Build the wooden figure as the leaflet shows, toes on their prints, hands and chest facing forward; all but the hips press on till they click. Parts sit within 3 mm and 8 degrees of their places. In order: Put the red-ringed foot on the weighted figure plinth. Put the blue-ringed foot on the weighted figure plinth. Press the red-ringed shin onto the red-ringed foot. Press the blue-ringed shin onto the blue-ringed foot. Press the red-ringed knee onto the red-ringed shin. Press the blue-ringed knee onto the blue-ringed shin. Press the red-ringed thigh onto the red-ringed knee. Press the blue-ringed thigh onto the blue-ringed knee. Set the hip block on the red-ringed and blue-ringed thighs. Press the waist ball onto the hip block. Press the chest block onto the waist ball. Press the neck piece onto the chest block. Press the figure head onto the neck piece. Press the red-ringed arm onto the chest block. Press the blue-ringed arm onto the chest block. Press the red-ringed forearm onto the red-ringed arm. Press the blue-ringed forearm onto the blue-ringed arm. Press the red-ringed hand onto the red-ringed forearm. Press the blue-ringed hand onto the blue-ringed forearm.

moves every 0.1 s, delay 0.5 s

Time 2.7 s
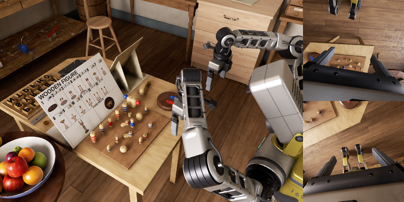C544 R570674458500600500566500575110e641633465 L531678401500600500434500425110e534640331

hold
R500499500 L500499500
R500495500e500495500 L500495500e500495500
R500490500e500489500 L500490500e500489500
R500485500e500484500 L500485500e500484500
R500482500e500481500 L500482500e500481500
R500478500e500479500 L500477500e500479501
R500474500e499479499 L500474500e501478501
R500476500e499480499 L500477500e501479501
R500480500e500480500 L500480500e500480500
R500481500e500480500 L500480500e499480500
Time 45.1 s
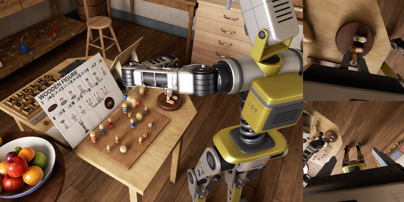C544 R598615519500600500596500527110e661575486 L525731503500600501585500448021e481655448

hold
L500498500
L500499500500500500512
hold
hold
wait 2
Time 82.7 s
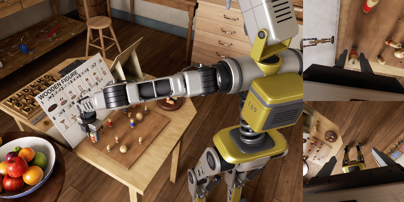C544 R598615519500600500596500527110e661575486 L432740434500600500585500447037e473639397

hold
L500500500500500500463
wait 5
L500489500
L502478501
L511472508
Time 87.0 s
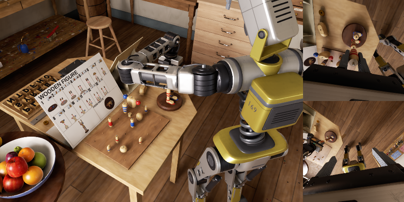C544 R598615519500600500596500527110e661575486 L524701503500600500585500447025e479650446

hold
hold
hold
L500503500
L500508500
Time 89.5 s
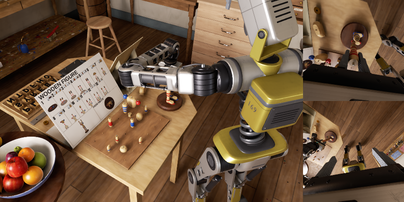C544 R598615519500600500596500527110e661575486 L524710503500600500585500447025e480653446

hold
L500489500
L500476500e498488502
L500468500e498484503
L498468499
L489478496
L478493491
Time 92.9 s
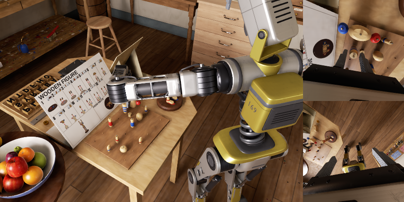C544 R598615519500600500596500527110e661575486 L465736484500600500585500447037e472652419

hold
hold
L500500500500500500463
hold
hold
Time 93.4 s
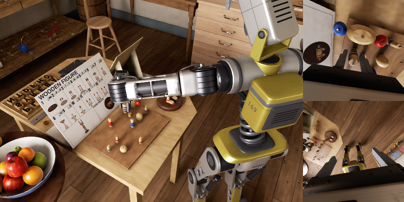C544 R598615519500600500596500527110e661575486 L465740484500600500585500447037e473652420

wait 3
L500488500
L502475501
L509464504
L518459508
L527459512
L534464514
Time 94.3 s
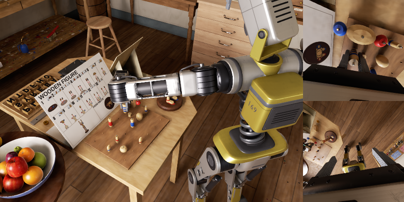C544 R598615519500600500596500527110e661575486 L466740484500600500585500447025e473651420

L538468516
L540469517
L540470518
L540470517
L540470517
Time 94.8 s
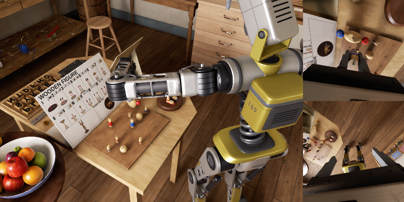C544 R598615519500600500596500527110e661575486 L475719488499600500585501447025e472646419

L540470517e507495532
L540470518e509494534
L540470517e511494534
L540472517e514492536
L539476517e516494535
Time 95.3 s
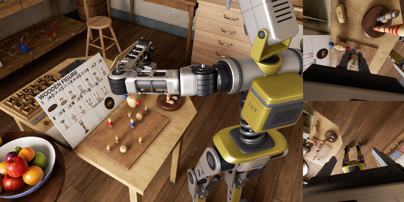C544 R598615519500600500596500527110e661575486 L499701498500600500585500447025e473646431

L534489514e516497530
L528504512e512503520
L518523508
L510537504
L504538502
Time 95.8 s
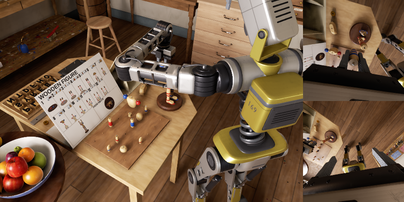C544 R598615519500600500596500527110e661575486 L519686507499600500585500447025e480643450

L501528501
L500514500
L500504499
hold
L500500500
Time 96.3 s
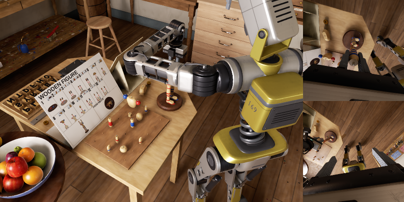C544 R598615519500600500596500527110e661574486 L530696512500600500585500447025e485648456

hold
hold
hold
L500507500
L500515500
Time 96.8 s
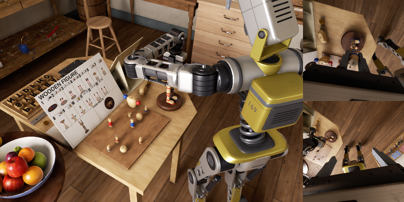C544 R598615519500600500596500527110e661574486 L530701512500600500585500447025e485650456

L500517500
L500514500
L500507499
L500502499
hold
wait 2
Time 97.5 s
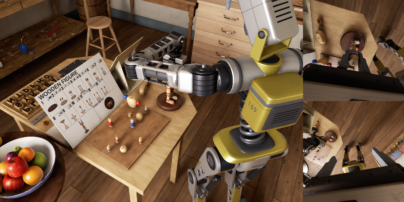C544 R598615519500600500596500527110e661574486 L530707512500600500585500447025e485653455

L500504500
L500508501
L500510501
L500512500
hold
hold
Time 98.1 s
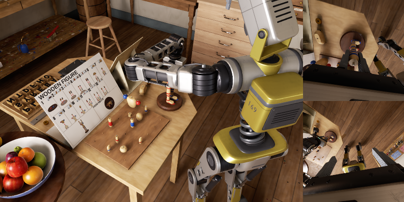C544 R598615519500600500596500527110e661574486 L530709512500600500585500447025e485653455

L499508499
L499504499
L499501499
L500498499
L500497499
hold
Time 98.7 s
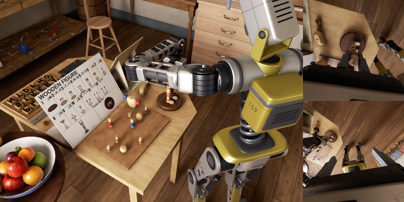C544 R599615519500600500596500527110e661574486 L530709512500600501585501447025e485654455

hold
L500499500
L500500500500500500512
hold
hold
hold
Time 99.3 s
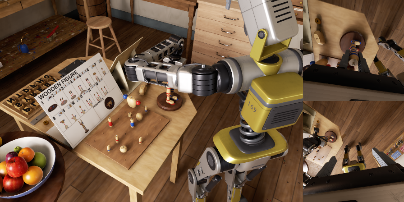C544 R598615519500600500596500527110e661575486 L530709512500600500585500447025e485653455

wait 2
L500489500
L500477500
L500469500
L498467501500499500500
L489474506499497500500
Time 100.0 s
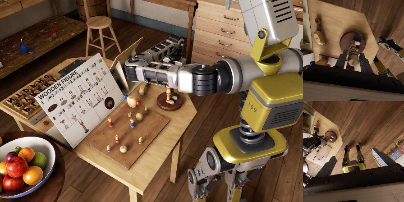C544 R598615519500600500596500527110e661574486 L530709512500600500585500447037e485653455

L479485512499495500509
L468498519500494500500
L460510522500493500500
L460522521500494500500
L463532518500495500500
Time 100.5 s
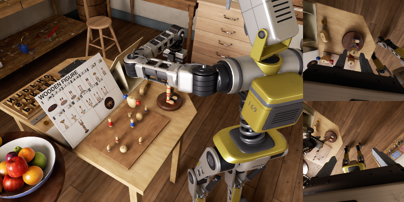C544 R598615519500600500596500527110e661574486 L528695513500600500586500449037e484647456

L467539514500494500500
L471542512501492501500
L474544510501492501500
L475545509501492500500
L476546508501492500500
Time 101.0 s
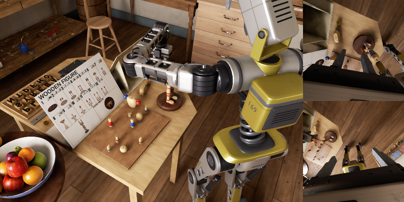C544 R598615519500600500596500527110e661574486 L508702523501600499591499459046e484649456

L479545507500493501500
L484537505500495501500
L489526504501496500500
L494513502
L498504501
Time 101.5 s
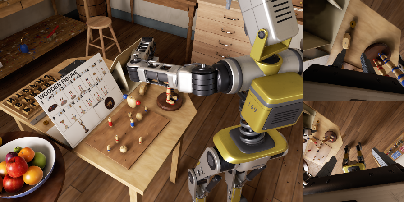C544 R598615519500600500596500527110e661574486 L493725529501600500596499474046e488658458

hold
hold
hold
L501508501
L501516502500501500500
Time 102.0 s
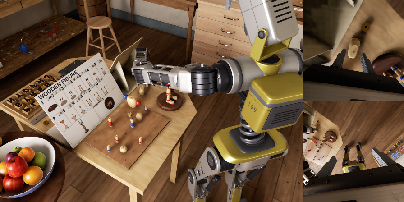C544 R598615519500600500596500527110e661574486 L488737530501600500598499480046e493662461

L501519502
L500517501
L500514500
L500511500
L500506500
hold
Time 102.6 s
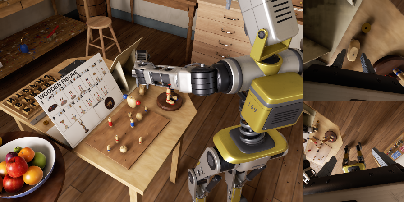C544 R598615519500600500596500527110e661574486 L488744531501600500598499479046e496665463

hold
hold
hold
L500499500500500500460
L500499500500500500460
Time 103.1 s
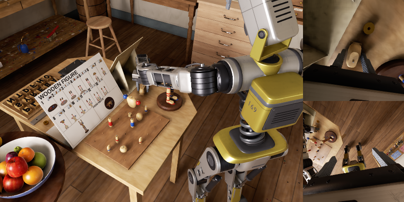C544 R598615519500600500596500527110e661574486 L488747531500600500598500479046e498667464

L500500500500500500464
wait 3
L501489500
L502476500500501500500
L505464497500503500500
L511457492500505500500
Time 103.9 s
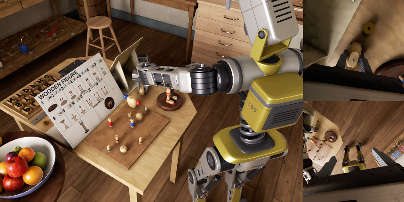C544 R598615519500600500596500527110e661574486 L488747531500600500598500479034e498667464

L515453490500507500500
L518453488499507500500
L520454487499507500500
L521456486499506499500
L524459483499506499500
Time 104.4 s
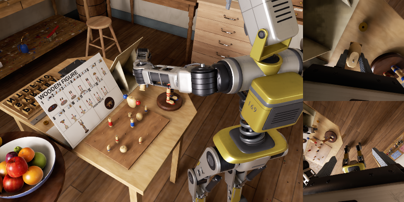C544 R598615519500600500596500527110e661574486 L491733529500600501597500474034e490661459

L528462480499506500500
L531466478500507500500
L533469477500507499500
L535473475499507499500e496487497
L534476475499507500500e498488500
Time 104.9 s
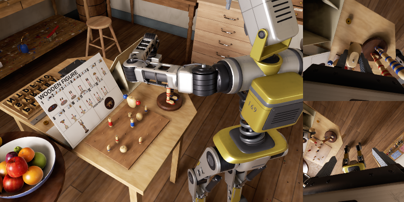C544 R598615519500600500596500527110e661574486 L502708522500600500593500462034e483651452

L528482479499505500500e499495500
L520489485499504499500
L511495492
hold
hold
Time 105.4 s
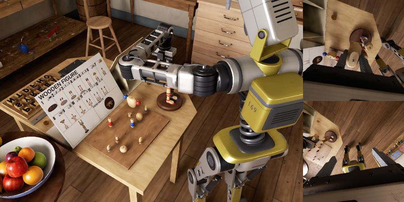C544 R598615519500600500596500527110e661575486 L520692509499600501587501450034e480645449

hold
hold
hold
hold
L503505503
L505510506
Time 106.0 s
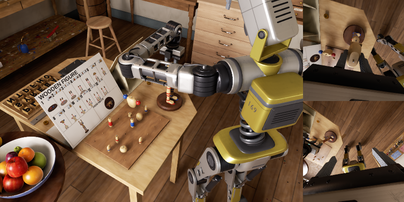C544 R598615519500600500596500527110e661575486 L525689505500600500585500447034e480645450

L504511506
L503509504
L502508502
L501508501
L500507500
L500506500
hold
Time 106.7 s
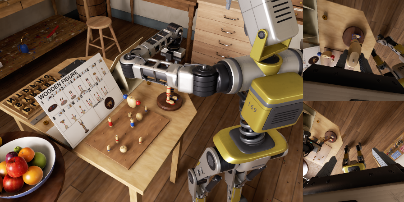C544 R598615519500600500596500527110e661575486 L527693507500600499585500447034e481647452

L500501500
hold
hold
L500502500
L500503500
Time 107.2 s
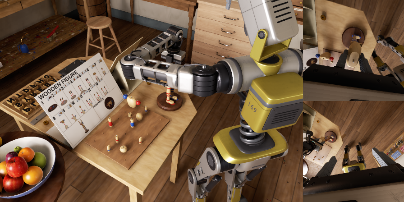C544 R598615519500600500596500527110e661575486 L527697507500600500585500447034e482648452

hold
L500501500500500500512
hold
hold
hold
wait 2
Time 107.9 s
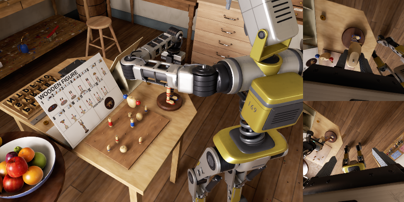C544 R598615519500600500596500527110e661575486 L527698507500600500585500447034e482648452

L500489500
L499478500
L499473498
L497476495
L489489485
L482503474
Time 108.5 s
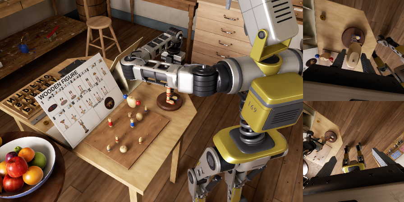C544 R598615519500600500596500527110e661575486 L527696507500600500585500447046e482648452

L477514466
L474520463500500500500
L474523462
L474524463
L474524463
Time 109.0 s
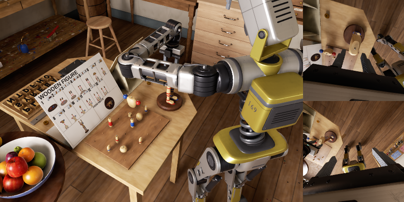C544 R598615519500600500596500527110e661575486 L523688501500600500585500448046e478644445

L474523462
L474523462
L474524463
L474524463
L474523463
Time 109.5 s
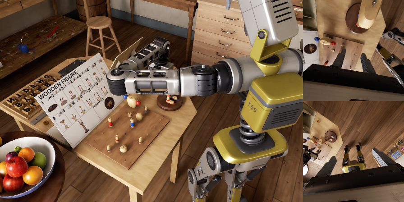C544 R598615519500600500596500527110e661575486 L507702478500600500585500448046e471644418

L474523462
L474523462
L474523463e511487474
L474523463e510488480
L474523463e509489484
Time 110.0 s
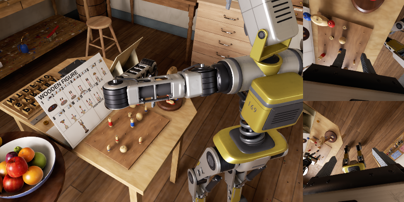C544 R598615519500600500596500527110e661575486 L494714459500600500585500447046e474635394

L474524462e507490488
L474523463
L475522465
L481518472
L487512480500500501500
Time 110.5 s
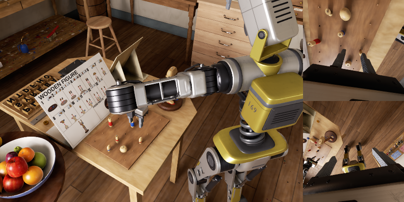C544 R598615519500600500596500527110e661575486 L480727438500600500585500447046e480627381

L493505490
L497501497
hold
hold
hold
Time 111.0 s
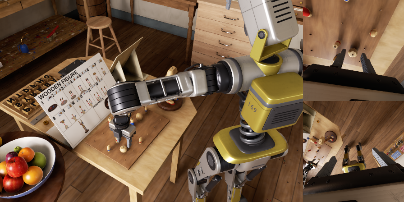C544 R598615519500600500596500527110e661575486 L469737422500600500585500447046e481625379

L502509501
L502518501
L501520501
L500516500
L500509500
hold
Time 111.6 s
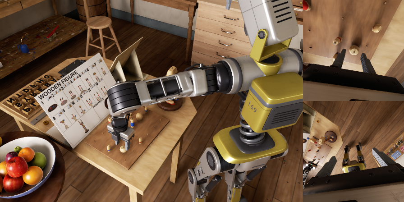C544 R598615519500600500596500527110e661575486 L468740421500600500585500447046e480626380

hold
hold
hold
L500500500500500500460
L500500500500500500460
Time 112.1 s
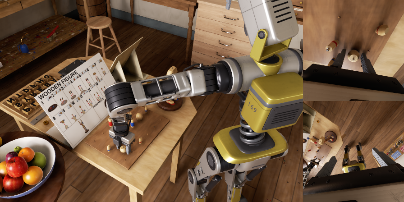C544 R598615519500600500596500527110e661575486 L468746421500600500585500447046e478629385

L500500500500500500466
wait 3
L500491501
L502482504
L510478513
L517476524
L521474532
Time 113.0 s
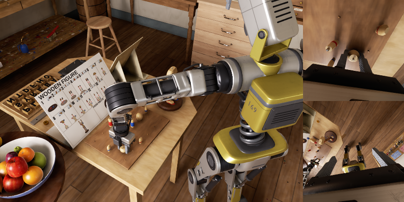C544 R598615519500600500596500527110e661575486 L468746421500600500585500447033e478629385

L524472535
L525471536
L525471536
L525471536
L525471536
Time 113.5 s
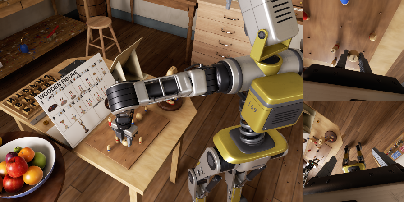C544 R598615519500600500596500527110e661575486 L475734431499600500585501448033e480626381

L525471537
L525471537
L526472537500500499500
L526472537
L525473537
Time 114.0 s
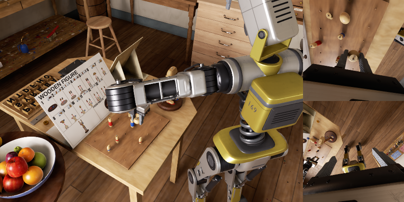C544 R598615519500600500596500527110e661575486 L488717451499600500585501448033e477631387

L525474538e495511548
L526474538e499508551
L527475538
L527477539
L527478540
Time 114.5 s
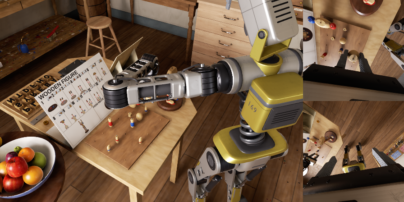C544 R598615519500600500596500527110e661575486 L501703469500600500585500448033e472640406

L527479540
L526481538
L522486531
L516491522
L507495511
